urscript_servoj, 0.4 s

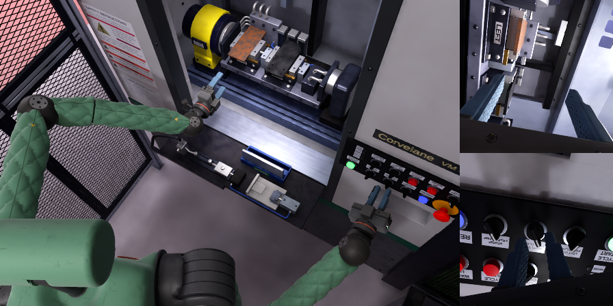R joints -12 1 67 134 49 -44 132, 368 -753 278, 83 -55 0, 51 77 -38, 22. L joints 87 8 -118 92 -24 -59 34, 863 -260 236, 85 -53 0, 0 0 100, 77. Torso joints 763. Base. Camera -94 -385 1468, 47 7 -88, -3 -100 -9
servoj([-0.2095, 0.0219, 1.1661, 2.3375, 0.8613, -0.7724, 2.2987]) # right
rq_move(204) # right
servoj([1.5183, 0.1438, -2.0553, 1.6029, -0.4186, -1.0232, 0.5895]) # left
rq_move(76) # left
set_torso([0.763])
set_base([0.000, 0.000, 0.0000])

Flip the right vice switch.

servoj([-0.2227, 0.0617, 1.1330, 2.3106, 0.8264, -0.7386, 2.2105]) # right
servoj([1.5187, 0.1450, -2.0550, 1.6041, -0.4187, -1.0235, 0.5897]) # left
set_base([0.000, 0.000, -0.0002])
